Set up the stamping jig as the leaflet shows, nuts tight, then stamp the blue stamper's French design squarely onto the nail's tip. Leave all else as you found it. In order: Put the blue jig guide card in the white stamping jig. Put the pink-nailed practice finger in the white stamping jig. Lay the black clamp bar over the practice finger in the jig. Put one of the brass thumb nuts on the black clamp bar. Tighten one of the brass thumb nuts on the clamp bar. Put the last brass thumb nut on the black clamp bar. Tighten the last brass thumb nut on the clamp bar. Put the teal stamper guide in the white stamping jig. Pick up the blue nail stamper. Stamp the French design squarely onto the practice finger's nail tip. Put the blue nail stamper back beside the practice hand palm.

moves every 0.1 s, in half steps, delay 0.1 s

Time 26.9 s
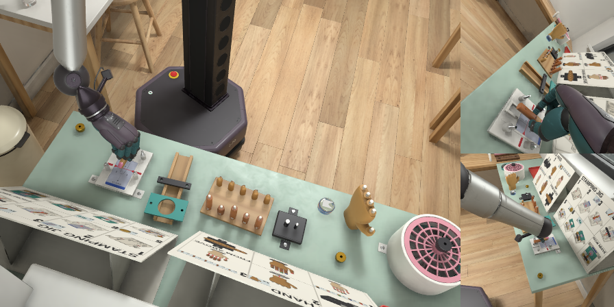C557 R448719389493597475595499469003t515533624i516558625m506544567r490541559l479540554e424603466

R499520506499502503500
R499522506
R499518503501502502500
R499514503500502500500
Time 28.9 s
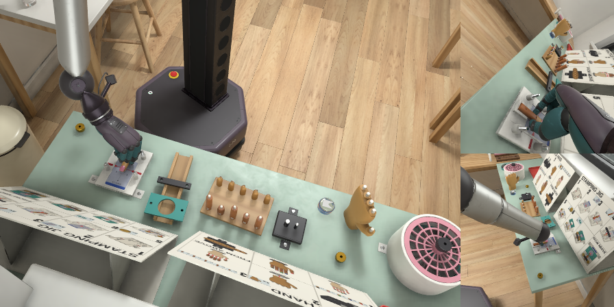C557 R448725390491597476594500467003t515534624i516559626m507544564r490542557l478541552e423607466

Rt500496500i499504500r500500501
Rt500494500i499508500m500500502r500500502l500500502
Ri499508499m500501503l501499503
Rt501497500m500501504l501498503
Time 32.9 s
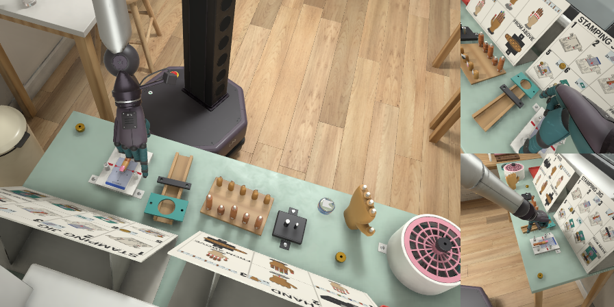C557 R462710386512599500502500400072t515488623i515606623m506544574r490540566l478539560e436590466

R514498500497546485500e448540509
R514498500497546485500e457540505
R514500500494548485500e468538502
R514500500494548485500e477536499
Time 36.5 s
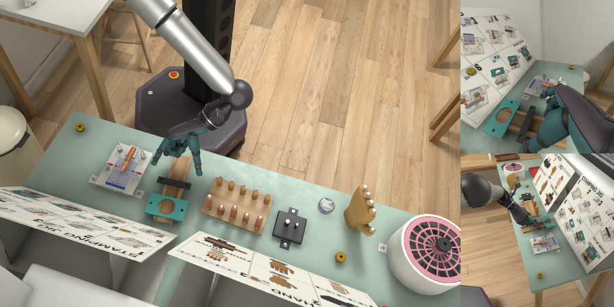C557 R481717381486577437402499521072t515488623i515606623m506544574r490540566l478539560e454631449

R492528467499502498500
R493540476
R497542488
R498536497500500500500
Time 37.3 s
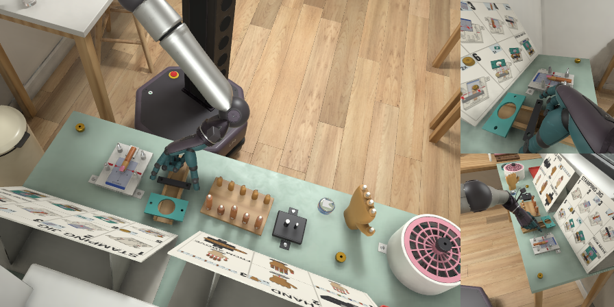C557 R480726375486577437403500522072t515488623i515605623m506544574r490540566l478539560e458638448

Rt500511501i500489502
Rt500513501i500490502
Rt500506500i500494500
Rt500502501i500495501
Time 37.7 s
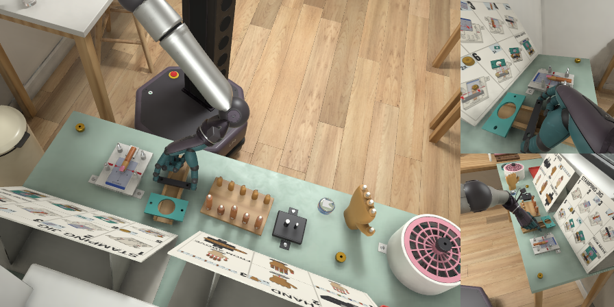C557 R480726375486577437403500522059t515497624i515597625m506544574r490540566l478539560e458638448

Rt500507502i500489502m500500498r500500498l501501498
Rt501515503i501485502m500500497r500500497
Rt501517502i501485501l501500497
Rm500500497r500500497l500500497
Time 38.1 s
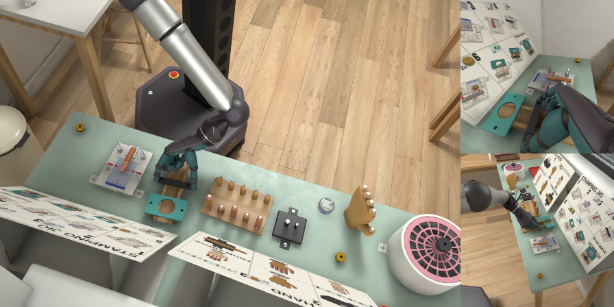C557 R480726375486577437403500522058t515496625i515594626m506544572r490540564l479540558e458638448

Rm500500497r500500497
Rt500515501i500485501m500500497l500500498
Rm500500497r500500497l501501498
hold
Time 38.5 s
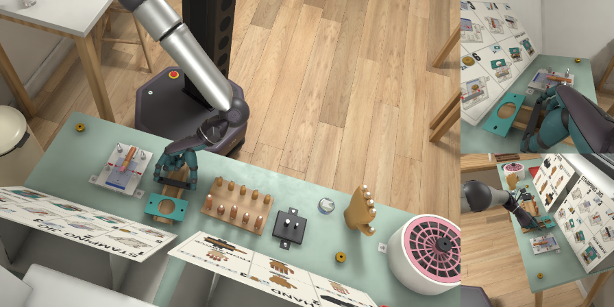C557 R480726375486577437403500522058t515497625i515595625m506544569r490540561l479539555e458638448

Rm500500497r500500497l500501498
hold
R501496502m501500497r499501498l500500498
R501490502
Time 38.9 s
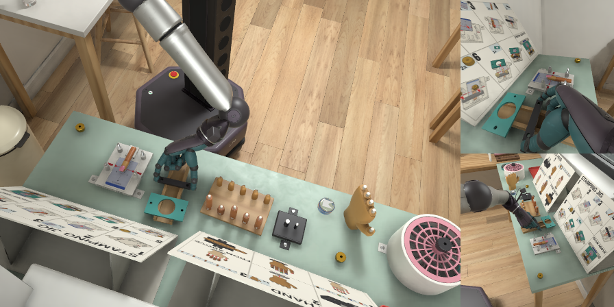C557 R480726375486577437403500522058t515497625i515595625m506544565r491540558l479541553e458638448

R501480502
R499470503m500501498r500501499l500501499
R493454507
R481436515e465458505
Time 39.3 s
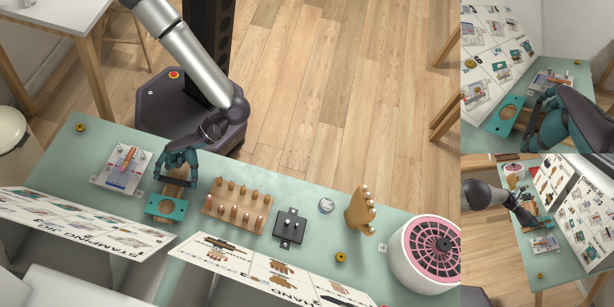C557 R480723375486577437403500522058t515497625i515595625m507545563r490541557l479541551e457637448

R458428531500502500500r500502499
R431434552500506500500
R406454568500508500500
R392474580500510500500
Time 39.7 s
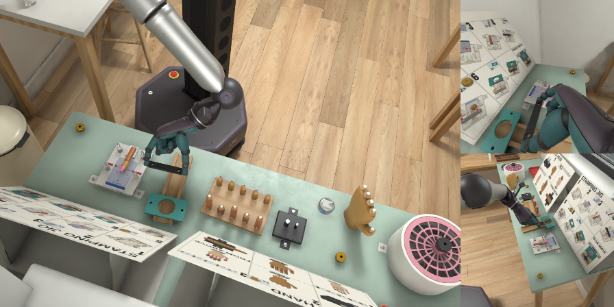C557 R472712381485577438403500524058t515497625i515595625m507545562r490543556l478541551e449629450

R391494581500510500500e408474538
R401512575500510500500e421488537
R421526561500508500500e440504529
R447534543
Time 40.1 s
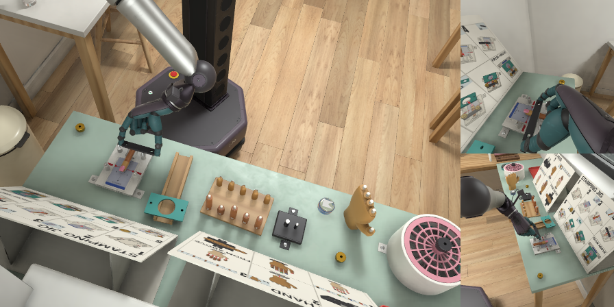C557 R455712393482577438404500529058t515497625i515595625m507545562r490543556l478541551e433623456

R469530526
R486520515
R493508507
hold
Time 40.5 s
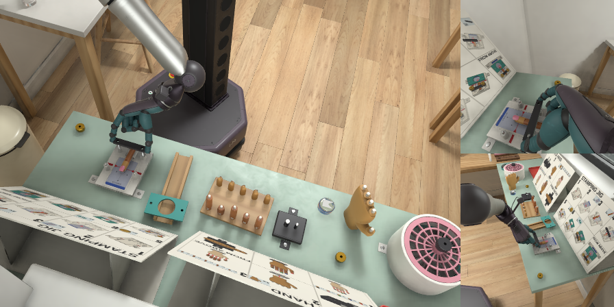C557 R450716397481577439405500530058t515497625i515595625m507545562r490543556l478541551e429624458

hold
hold
R501500502
R500506500501500502500
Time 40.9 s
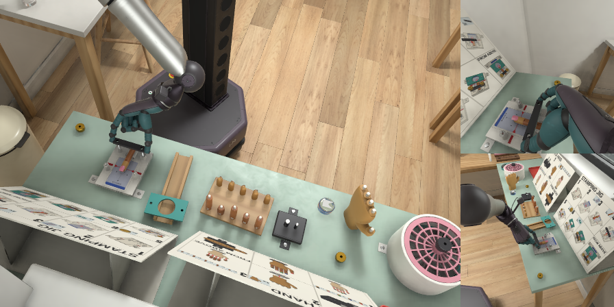C557 R449717397481577439405500530058t515497625i515595625m507545562r490543556l478541551e428625458

R500510500501500504500
R499512498
R500512500
R498512501
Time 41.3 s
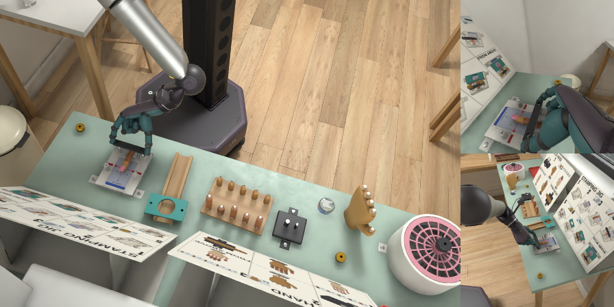C557 R449718397479577439405498530058t515497625i515595625m507545562r490543556l478541551e430626458

R499514503
R498514501
R501514502
R501514502
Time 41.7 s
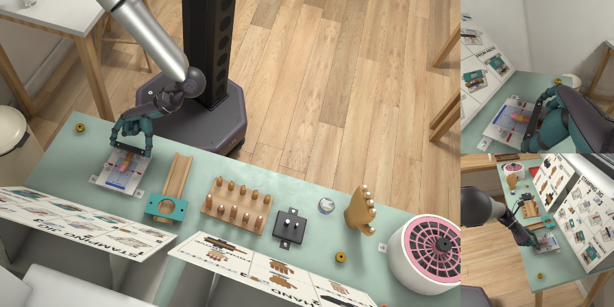C557 R449721397479576439405498530058t515497625i514595625m507545562r490543556l478541551e430628457

R501512502
R498510501
hold
hold
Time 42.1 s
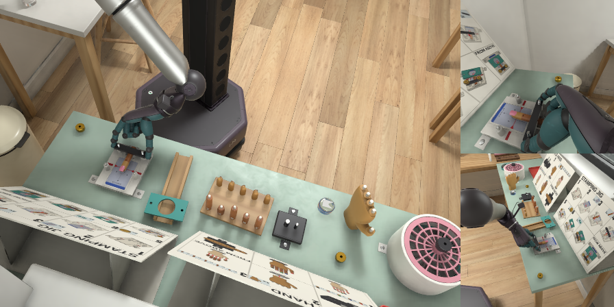C557 R449723397479576439405498531058t515497625i514595625m507545562r490543556l478541551e431629457

hold
Rt500508501i501492501
Rt500501500i500499500
Rt500498500i500502500
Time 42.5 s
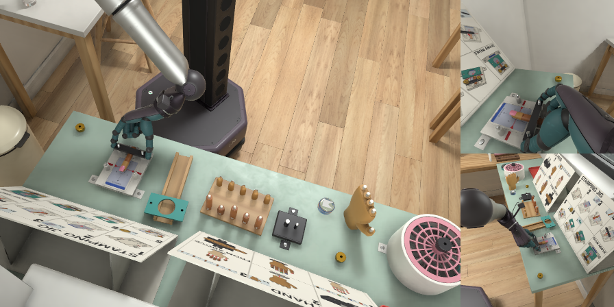C557 R449723397479576439405498530059t515496624i515595625m507545562r490543556l478541551e431629457

Rt500496500i500504500
Rt500494499i500507499m500499502r500499502l500499501
Rt500494499i500507499m500499507r500498504l500499503
Rt500498499m500499509r500497505l500499503
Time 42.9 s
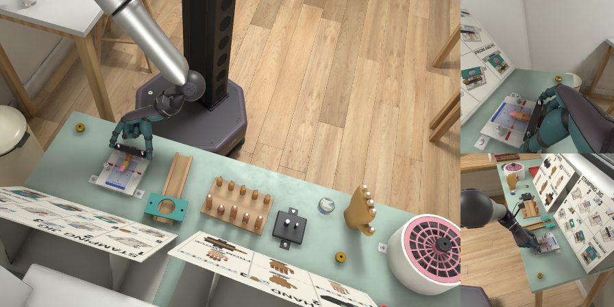C557 R449723397479577439405498530067t515491624i514601625m507544563r490543557l478541551e431629457

Ri501502500m500499507r500499506l501499505
Rm499500505
Rr500500504l500500503
Rm500500502l500500502
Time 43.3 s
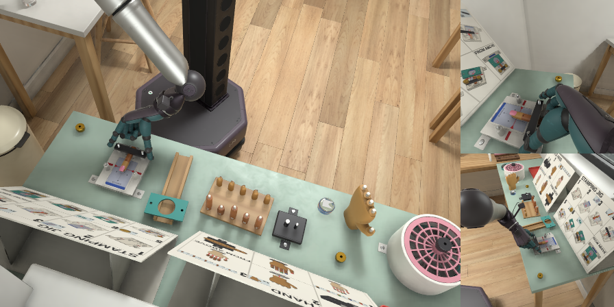C557 R449723397479576439405498530070t515490623i515604624m506543572r490541563l479540557e431629457

Rr500500502l500500502
Rm500500501
Rr500500501
Rl500499501
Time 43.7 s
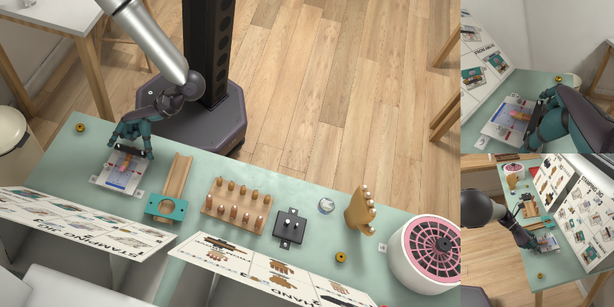C557 R449723397479576439405498530070t515490623i515604624m506543574r490541565l478540559e431629457

hold
R499496503
R499482503
R499464503t501506501i500496501
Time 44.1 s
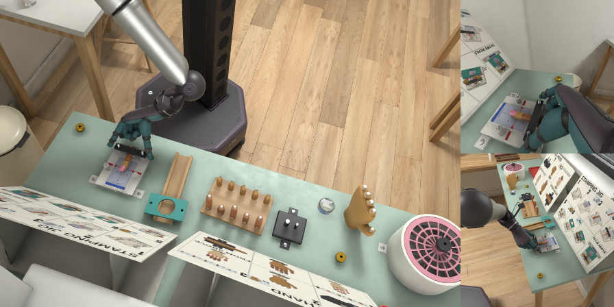C557 R449723397479576439405498530070t515490623i515604624m506543574r490540566l478539560e431629457

R488446508503496501500
R474434515506488498500t500511501i500492501
R461442521511478498500t500510500i500487500
R454456524517468496500t500508500i500488500e437436553
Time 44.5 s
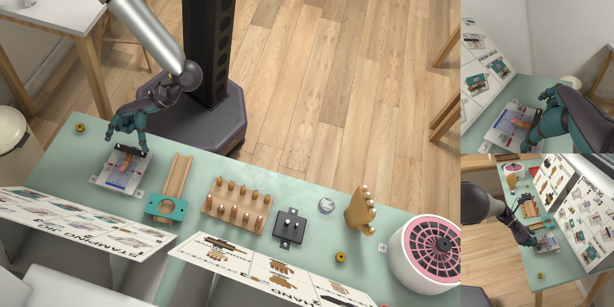C557 R447715398482578440404498527058t515498624i515597626m506543574r490540566l478539560e428623459

R454472524519462497500t500503499i500489500
R452482523521460498500t500488498i500488500
R457488522521458498500i500488500
R457490522522458500500t500501500i500501500
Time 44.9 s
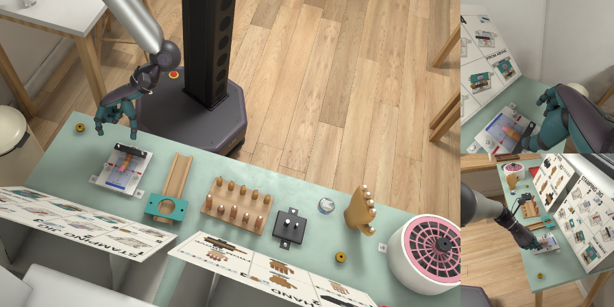C557 R440710401495584446400498506050t515498625i515581626m506543574r490540566l478539560e418613468

R459492521522458500500t500515500i500501500m500500499r500500499l501501499
R460492520521458503500t500509500i500496500m500500501r499500500l501500500
R460494520521458503500t500509500i500495500
R460496520522458504500t500509500i500495500m500500501r500500501
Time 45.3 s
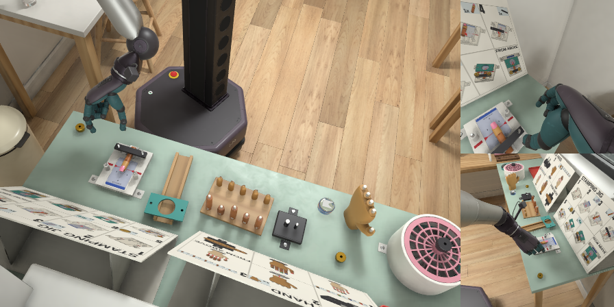C557 R434710405506590457402498482040t515506625i515578626m506543574r490540566l479539559e412605476

R462498519521458505500t500510500e479466543
R462498519519458507500t500509500e483470538
R464500517520458508500t500499499i500496499e486474533
R464500517518458509500t500505499i500491499m500500498r500500498l500501499e493470529
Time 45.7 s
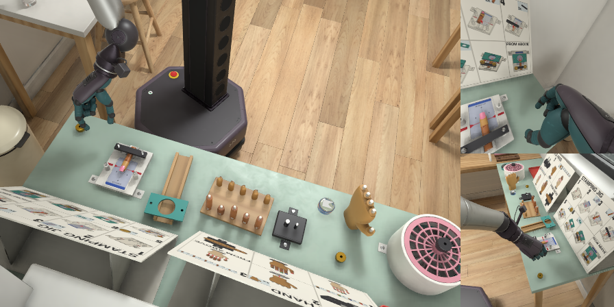C557 R428710408512595471409499459029t515516625i515575626m506543575r490540566l479539560e408598483

R464502517518458509500t500501500i500498500m500500499r500500499l500501500e498470526
R464504517517458510500t500508499i500496499m500500499r500500499l500500499e500472522
R465506519518458512500t500502500i500505500m500500501r500500501l500500501e503478515
R466508518516458513500
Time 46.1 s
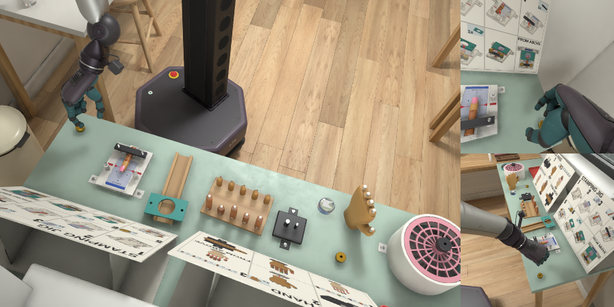C557 R422711411512598484422499438022t515520624i516570625m506543573r490540565l479539559e407594488

R465512519516458516500
R465516519513460515500
R466520518513462515500
R469526519512466514500
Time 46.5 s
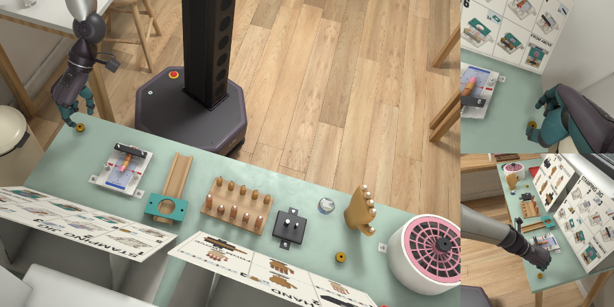C557 R416713414506600495439500421024t515520624i516574625m506543574r490540566l479539560e408591489

R474530515507474510500
R482534512504484507500
R488526508
hold
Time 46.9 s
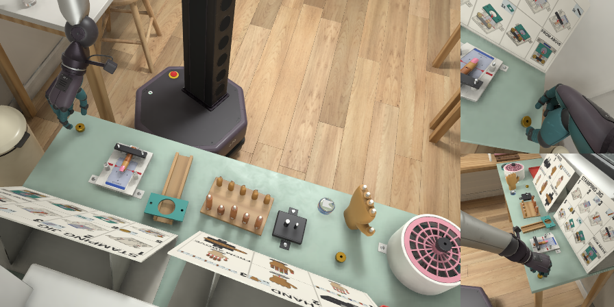C557 R411718416500600500450500413024t515520624i516574625m506543574r490540566l479539560e407593489

hold
hold
hold
R502510503t500502500i500499500
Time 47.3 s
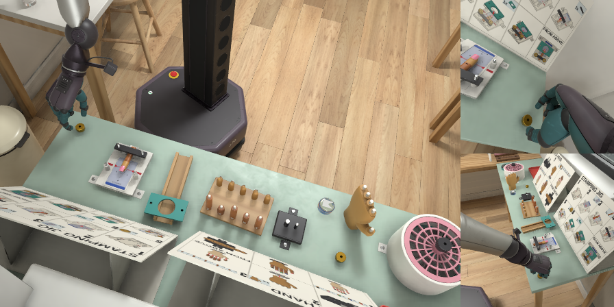C557 R411720417500600500451500413024t515520624i516574625m506543574r490540566l479539560e406594489

R502520503498498501500t500506499i500495499m500500498r500500499l500500498
R502532503t500502500i500499500m500501500r500499500l500500499
R502536503t500505500i500495500m500500499r500500499e480542499
R502532503t500500501i500500501m500500501r500500501e483538500
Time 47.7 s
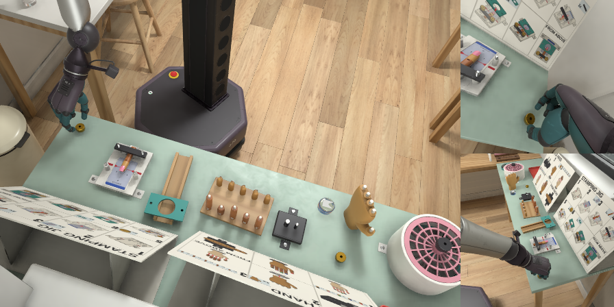C557 R411723417500600500451500413020t515523624i516572625m506544573r490540566l478539559e405597489

R502526503t500505499i500495499m500500499r500501499l501500499
Rt500496500i500502500m500500501r500500501l501500501
hold
Ri499503501
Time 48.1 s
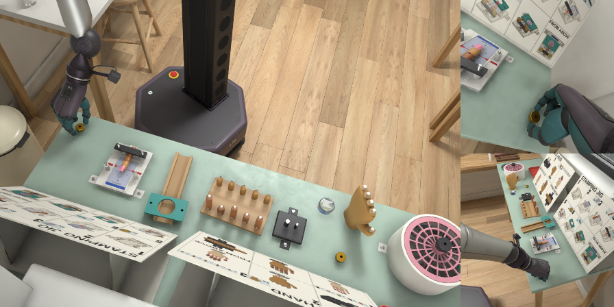C557 R412727417500600500452500412018t515524624i516570625m506543573r490540566l479539559e403603488

Rt500505501i499496501
Rt500512500i500489500
Rt500512500i501487500
Rt500502499i500496499
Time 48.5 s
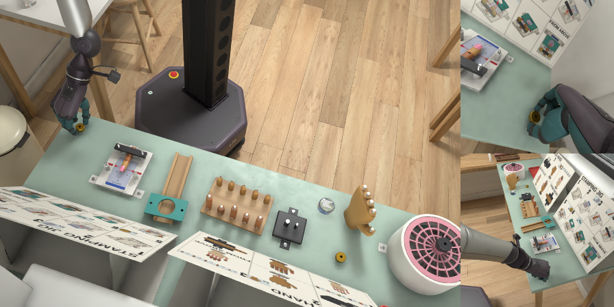C557 R412727417500600500452499413011t515529625i515566626m506543574r490540567l479539560e402603488

Rt500504498i500494498m500500499r500500498l500500499
Rt501509497i501491497m500500497r500500497l500500497
Rt501512497i501490497
Ri502490497m500500497r500500497
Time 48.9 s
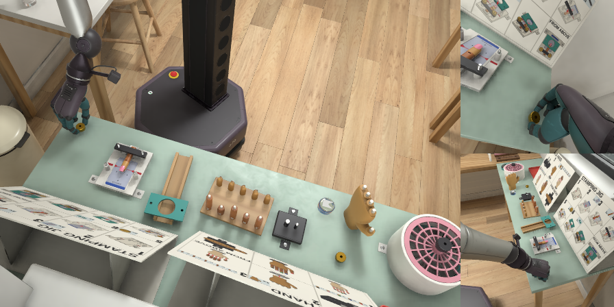C557 R412728417500600500452499413010t515529624i515564625m506544572r490540564l479539558e402603488

Rm500500497r500500497l501500498
Rt501511497m500500497l501501498
Rm500500497r500500497l501501498
Rm500500497r500500497l500500498
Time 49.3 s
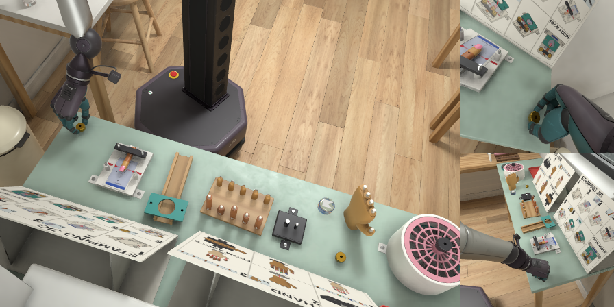C557 R412728417500600500452499413010t515529624i516564625m506544569r490540561l479540555e402603488

hold
R501496502m500500497r500501497l500500498
R501492502
R501484502m500500497l500501498
